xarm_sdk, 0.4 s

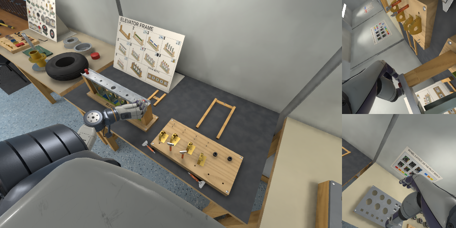R 392 -470 556, 0 0 -100, 100 0 0, 96, tips 15 -12 123, 21 106 124, 4 106 125, -13 107 122, -28 104 102. L 434 417 176, 95 24 -19, -25 97 -1, 4, tips 16 -33 124, 16 -59 126, 6 -45 66, -10 -42 59, -21 -41 53. Base. Camera 112 42 699, 51 34 -79, 56 -83 0
right.set_servo_cartesian([391.7, -469.8, 556.4, -180.0, 0.0, 89.9])
right.set_gripper_position(850)
right.move_thumb(15.0, -12.0, 123.1)
right.move_index(21.1, 105.6, 124.2)
right.move_middle(4.0, 106.3, 125.3)
right.move_ring(-12.5, 106.7, 121.6)
right.move_little(-28.1, 104.4, 102.2)
left.set_servo_cartesian([433.7, 416.6, 175.9, -177.0, 79.1, -162.7])
left.set_gripper_position(36)
left.move_thumb(15.6, -32.9, 123.9)
left.move_index(15.9, -59.4, 126.1)
left.move_middle(6.3, -44.6, 65.8)
left.move_ring(-10.2, -41.8, 58.5)
left.move_little(-21.4, -40.6, 53.1)
base.move(0.0, 0.0, 0.0)

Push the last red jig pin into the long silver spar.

right.set_servo_cartesian([391.6, -469.5, 556.5, -180.0, 0.0, 90.0])
left.set_servo_cartesian([433.4, 416.8, 175.3, -177.2, 79.0, -162.9])
left.move_thumb(15.5, -31.8, 123.9)
left.move_index(15.9, -60.5, 126.0)
left.move_middle(6.3, -44.6, 65.0)
left.move_ring(-10.2, -41.7, 57.7)
left.move_little(-21.5, -40.6, 52.3)
